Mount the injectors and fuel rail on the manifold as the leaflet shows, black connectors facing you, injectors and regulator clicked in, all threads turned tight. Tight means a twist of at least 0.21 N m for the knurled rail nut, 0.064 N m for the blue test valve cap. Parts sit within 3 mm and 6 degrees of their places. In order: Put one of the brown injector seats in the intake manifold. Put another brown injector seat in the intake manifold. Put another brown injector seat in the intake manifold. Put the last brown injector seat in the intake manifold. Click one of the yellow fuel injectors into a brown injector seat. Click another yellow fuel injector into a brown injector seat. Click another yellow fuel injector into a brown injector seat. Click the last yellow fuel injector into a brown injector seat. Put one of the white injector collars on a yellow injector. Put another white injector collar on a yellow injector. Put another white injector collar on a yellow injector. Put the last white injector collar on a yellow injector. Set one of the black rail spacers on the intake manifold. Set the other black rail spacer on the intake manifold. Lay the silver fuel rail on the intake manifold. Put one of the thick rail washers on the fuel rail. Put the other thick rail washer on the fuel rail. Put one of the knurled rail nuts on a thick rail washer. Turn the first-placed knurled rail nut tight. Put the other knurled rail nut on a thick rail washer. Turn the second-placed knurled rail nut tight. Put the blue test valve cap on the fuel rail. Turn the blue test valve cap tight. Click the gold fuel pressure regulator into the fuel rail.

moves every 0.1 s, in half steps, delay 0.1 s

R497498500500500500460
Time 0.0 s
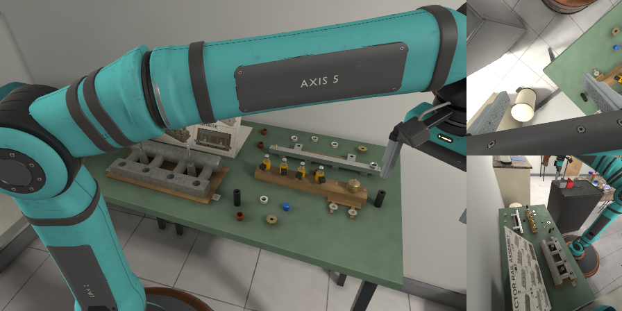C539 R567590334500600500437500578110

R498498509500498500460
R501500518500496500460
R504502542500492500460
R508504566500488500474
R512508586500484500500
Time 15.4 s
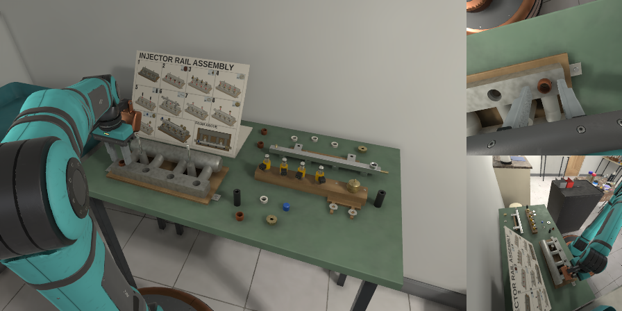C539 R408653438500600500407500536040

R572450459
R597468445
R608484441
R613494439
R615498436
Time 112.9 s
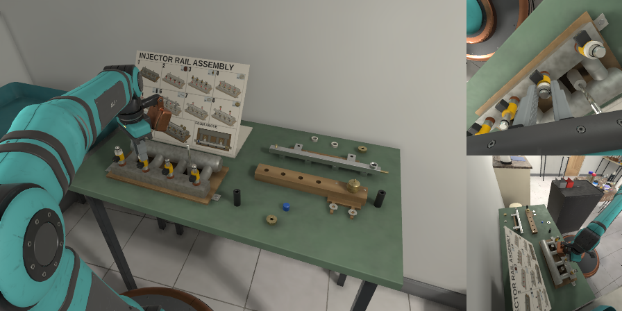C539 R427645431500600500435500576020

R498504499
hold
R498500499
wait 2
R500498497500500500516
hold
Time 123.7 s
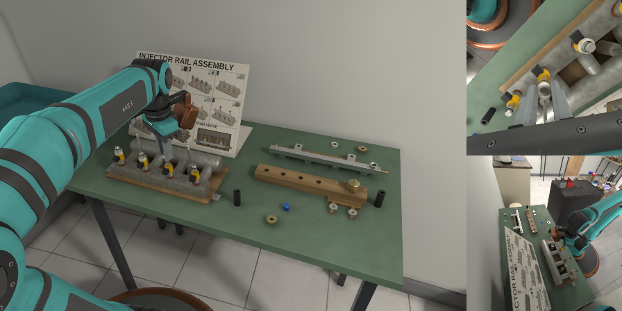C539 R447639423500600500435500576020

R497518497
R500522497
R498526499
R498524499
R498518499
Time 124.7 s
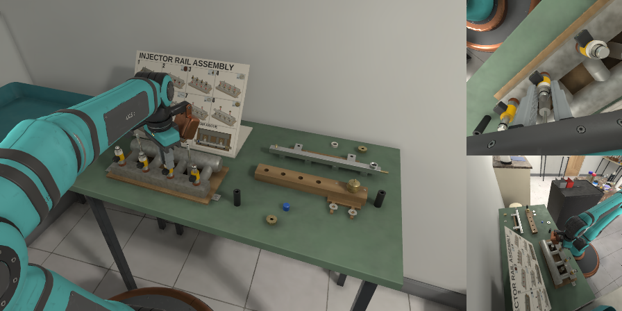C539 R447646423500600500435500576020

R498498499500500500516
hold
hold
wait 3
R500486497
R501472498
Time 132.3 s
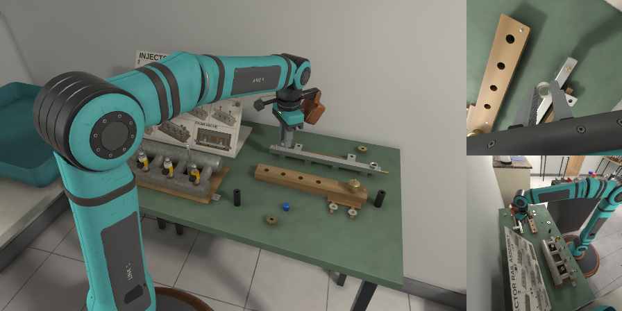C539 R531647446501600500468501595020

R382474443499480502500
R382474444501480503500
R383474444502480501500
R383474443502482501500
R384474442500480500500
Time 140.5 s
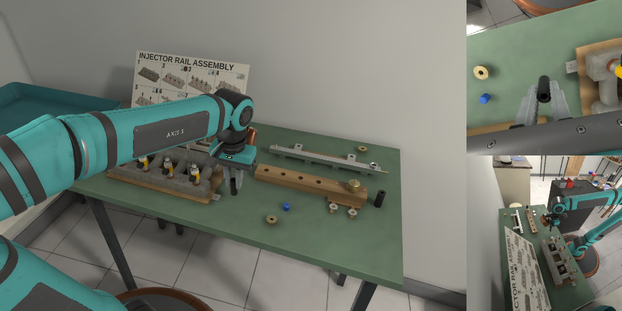C539 R493649406501600500407500537018

R422410543
R414408549
R410410550
R405418552
R397430555
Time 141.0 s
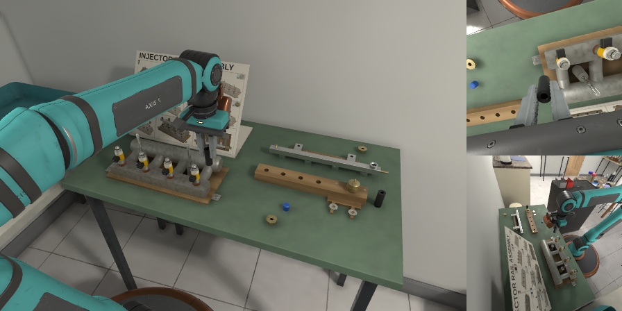C539 R475630416501600500407501537018

R390450560
R386466564
R384482565
R380492566
R380498566
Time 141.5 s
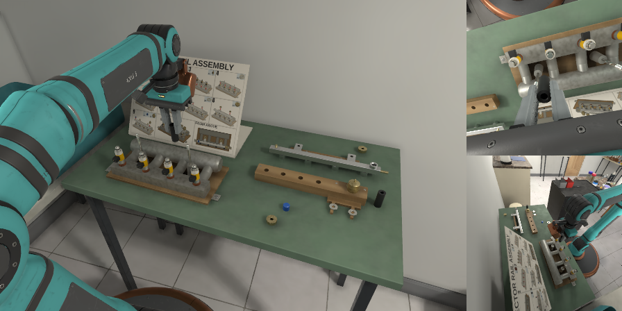C539 R452621429501600500407501537018

R380498566
R384500565
R390502560
R417510545
R447520529
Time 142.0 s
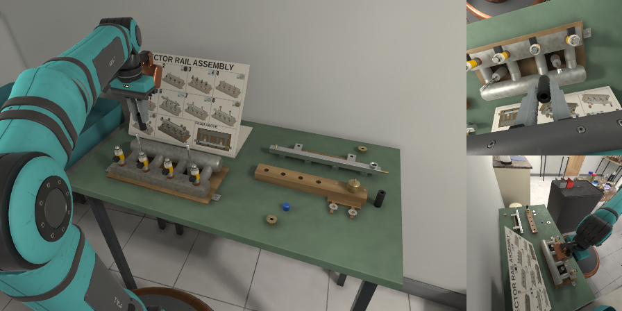C539 R427621444501600500407501536018

R475520512
R489516504
hold
R499504498
hold
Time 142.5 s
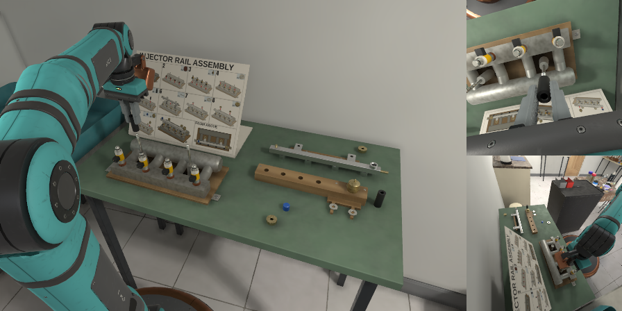C539 R422624447500600500407500537018

hold
hold
R499506498498498501500
R499512496
R499516498
R499514496
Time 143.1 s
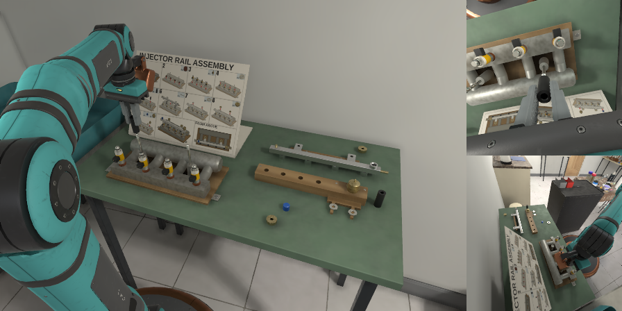C539 R422626446500600500407500536018

R499522498
R499532498
R499544498
R499550498
R499552498
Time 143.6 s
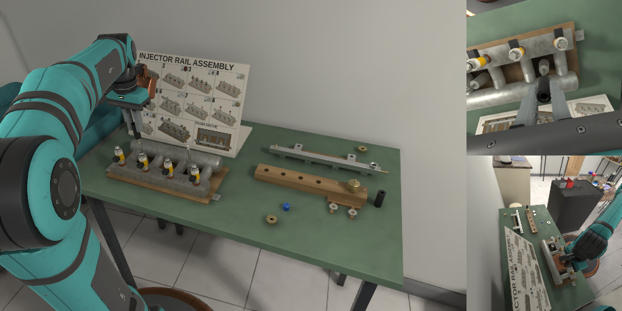C539 R422632446500600499407500536018

R499550498
R499544498
R499538498
R499526498
R499516498
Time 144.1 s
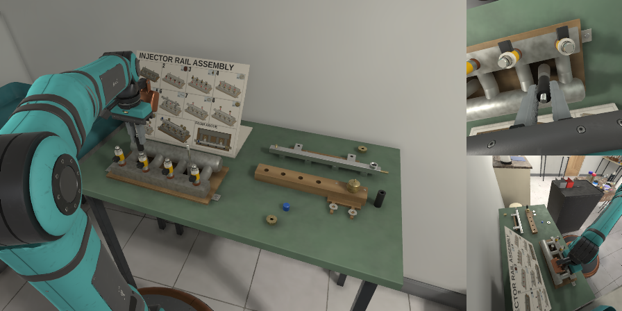C539 R422643446500600499407500536018

hold
R499502498
hold
hold
R499498498500500500516
hold
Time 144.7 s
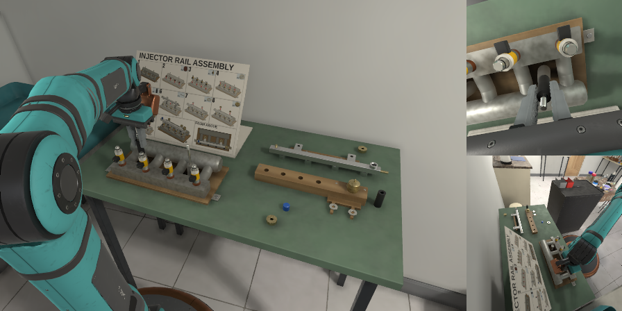C539 R422645446500600499407500536018

hold
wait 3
R501486497
R501470497
R499452498
R499440496500500500504
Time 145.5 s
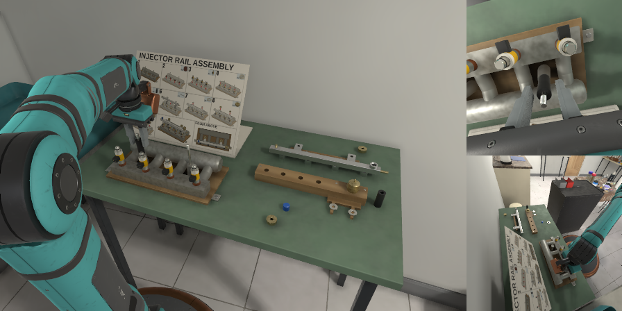C539 R422644446500600499407500536034

R503434497
R512434493
R542450486
R573468478
R602482470
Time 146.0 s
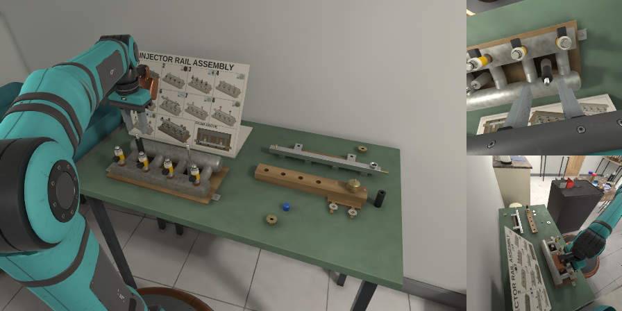C539 R424631446500600499407500536038

R619490465
R627492462
R631494463
R631496463
R631500463
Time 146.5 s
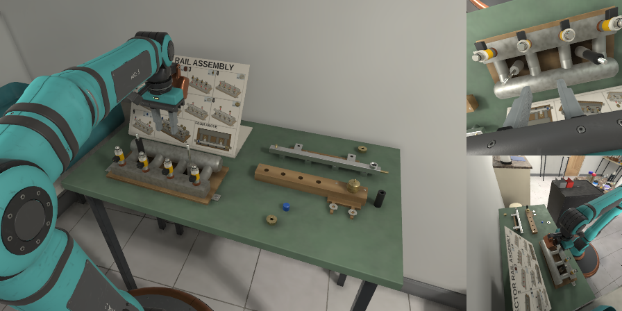C539 R449628439499600500407499536038

R631502462501500497500
R631506463
R631510462
R631516462
R629518463
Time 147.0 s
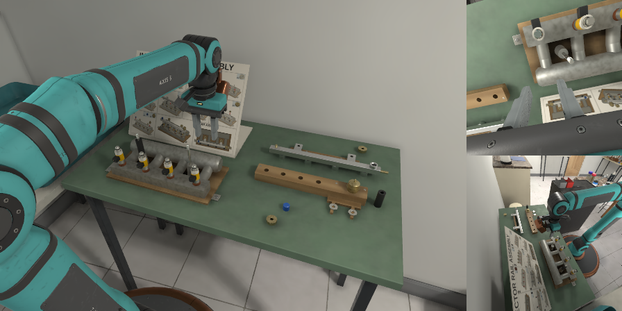C539 R478629431499600500407499536038

R629520463
R629518463
R631518462
R631518462
R631518462
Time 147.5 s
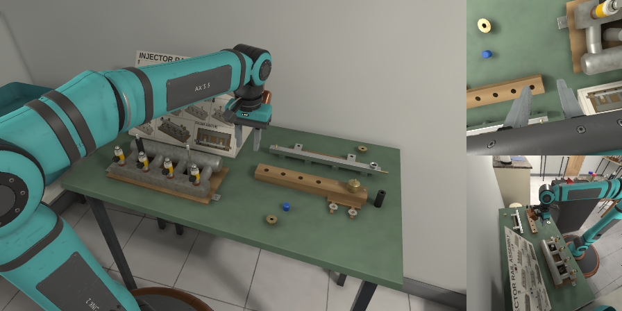C539 R507633423499600500407499536038

R629520463
R630520465
R630520465
R630520465
R629518463
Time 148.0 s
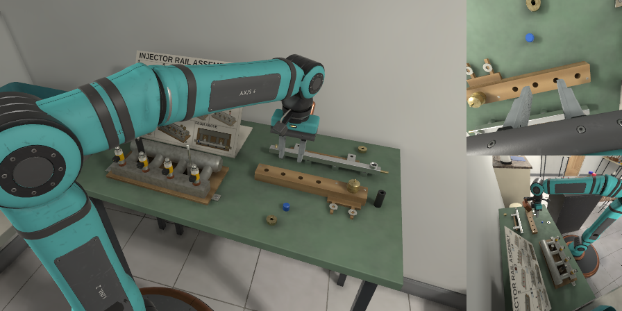C539 R535638416499600500407499536038

R629518463
R629518463
R630520465
R630520465
R630522465
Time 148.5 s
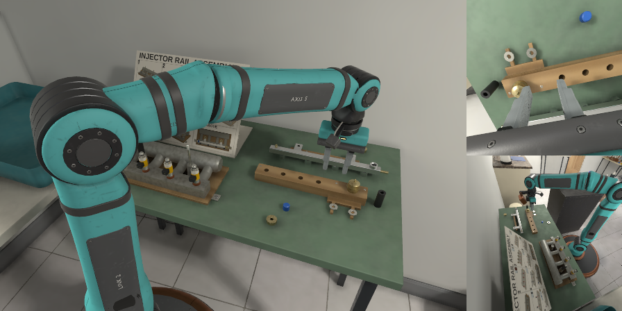C539 R564642408499600500407499536038

R624526467
R613532470
R583534477
R550534485
R521524494
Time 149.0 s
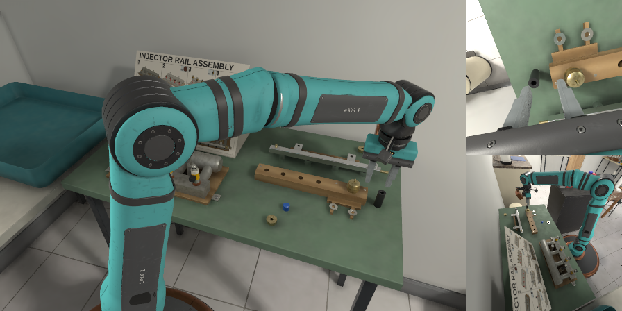C539 R590648401499600500407499536038

R506518498
R500508500
hold
hold
R498498501
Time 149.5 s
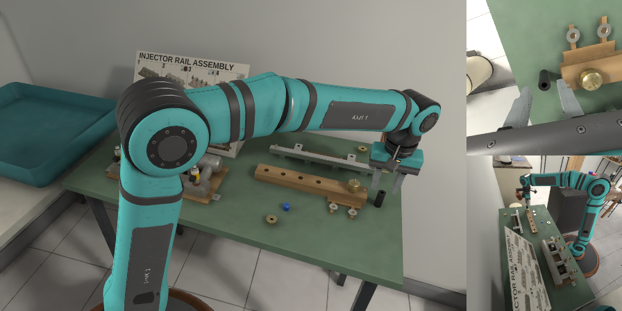C539 R593652400500600500407500536038

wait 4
R496496501
hold
hold
hold
R497510499
R497524499
R497534499500502500500
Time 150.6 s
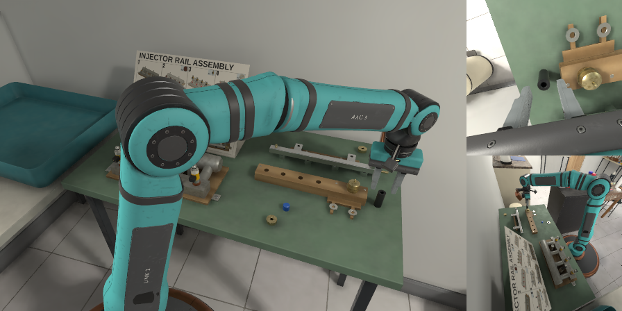C539 R592653400500600500407500536038

R498536501
R496528501
R498518501
hold
R497502499
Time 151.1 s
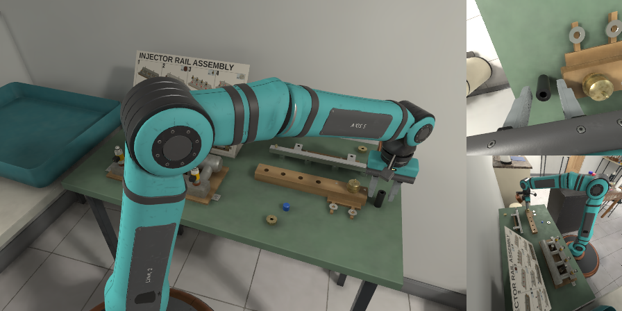C539 R592660401500600500407500537038

hold
R497498499500500500462
hold
hold
R498498501
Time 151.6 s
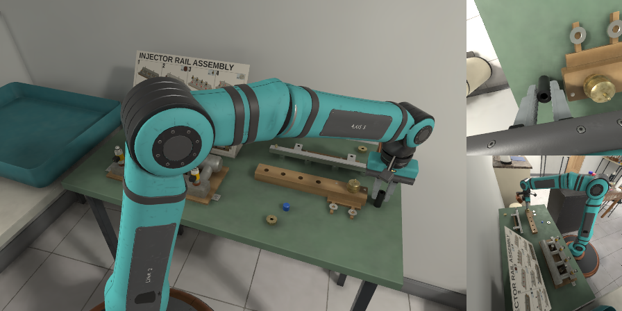C539 R592660400500600500407500537019

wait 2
R498484501
R496470501
R492452501
R486440501
R468430506
